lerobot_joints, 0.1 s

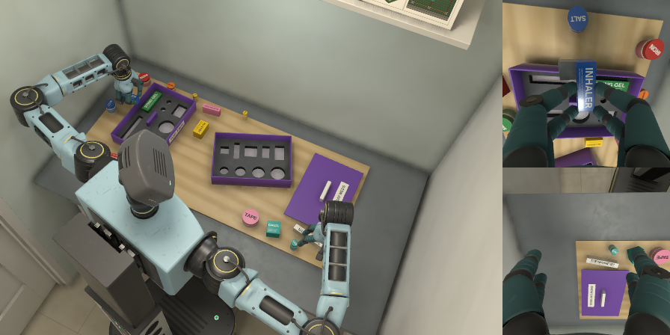R joints 80 93 -70 126 -84 98 109, 352 -369 219, 0 0 -100, -25 97 0, 112, tips 19 -66 131, 19 66 131, -19 66 131, -19 -66 131. L joints 75 94 -79 104 -93 79 27, 409 496 147, 11 4 -99, 95 29 12, 19, tips 18 17 131, 19 -18 130, -19 -18 130, -19 17 130. Torso joints 699. Base. Camera -223 -514 1555, 41 30 -86, 64 -77 3
{"right_j1.pos": 79.7, "right_j2.pos": 92.9, "right_j3.pos": -69.6, "right_j4.pos": 125.8, "right_j5.pos": -83.7, "right_j6.pos": 97.9, "right_j7.pos": 109.2, "right_grip.pos": 100, "right_thumb_x.pos": 18.6, "right_thumb_y.pos": -65.8, "right_thumb_z.pos": 131.2, "right_index_x.pos": 18.6, "right_index_y.pos": 65.7, "right_index_z.pos": 131.2, "right_middle_x.pos": -18.6, "right_middle_y.pos": 65.7, "right_middle_z.pos": 131.2, "right_ring_x.pos": -18.6, "right_ring_y.pos": -65.7, "right_ring_z.pos": 131.2, "left_j1.pos": 74.5, "left_j2.pos": 94.1, "left_j3.pos": -79.1, "left_j4.pos": 103.9, "left_j5.pos": -93.3, "left_j6.pos": 79.3, "left_j7.pos": 27.1, "left_grip.pos": 17, "left_thumb_x.pos": 18.4, "left_thumb_y.pos": 17.3, "left_thumb_z.pos": 130.5, "left_index_x.pos": 18.6, "left_index_y.pos": -18.1, "left_index_z.pos": 130.3, "left_middle_x.pos": -18.6, "left_middle_y.pos": -17.9, "left_middle_z.pos": 130.4, "left_ring_x.pos": -18.6, "left_ring_y.pos": 17.4, "left_ring_z.pos": 130.3, "t1.pos": 699.4, "forward.pos": 0.0, "left.pos": 0.0, "turn_left.pos": 0.0}

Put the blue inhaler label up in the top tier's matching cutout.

{"right_j1.pos": 79.7, "right_j2.pos": 92.9, "right_j3.pos": -69.6, "right_j4.pos": 125.8, "right_j5.pos": -83.7, "right_j6.pos": 97.9, "right_j7.pos": 109.2, "right_grip.pos": 100, "right_thumb_x.pos": 18.6, "right_thumb_y.pos": -65.8, "right_thumb_z.pos": 131.2, "right_index_x.pos": 18.6, "right_index_y.pos": 65.7, "right_index_z.pos": 131.2, "right_middle_x.pos": -18.6, "right_middle_y.pos": 65.7, "right_middle_z.pos": 131.2, "right_ring_x.pos": -18.6, "right_ring_y.pos": -65.7, "right_ring_z.pos": 131.2, "left_j1.pos": 73.9, "left_j2.pos": 93.9, "left_j3.pos": -77.8, "left_j4.pos": 113.0, "left_j5.pos": -96.2, "left_j6.pos": 82.8, "left_j7.pos": 63.1, "left_grip.pos": 4, "left_thumb_x.pos": 18.4, "left_thumb_y.pos": 9.6, "left_thumb_z.pos": 127.7, "left_index_x.pos": 18.6, "left_index_y.pos": -6.1, "left_index_z.pos": 126.0, "left_middle_x.pos": -18.6, "left_middle_y.pos": -6.3, "left_middle_z.pos": 126.4, "left_ring_x.pos": -18.6, "left_ring_y.pos": 6.8, "left_ring_z.pos": 126.1, "t1.pos": 699.4, "forward.pos": 0.0, "left.pos": 0.0, "turn_left.pos": 0.0}
